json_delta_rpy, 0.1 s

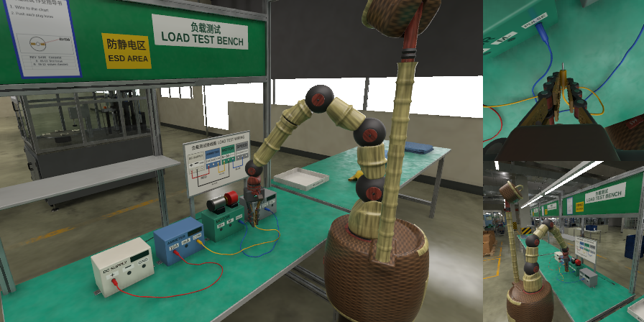R 538 47 104, 3 -4 -100, -68 -73 1, 11. Base. Camera 1 1168 785, 45 -85 -29, -89 -46 -3

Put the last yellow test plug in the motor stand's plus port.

{"arm": {"position": {"x": 13.2, "y": 23.0, "z": -2.8}, "rotation": {"roll": 0.1, "pitch": 0.1, "yaw": 5.3}, "grip": 0.00}}
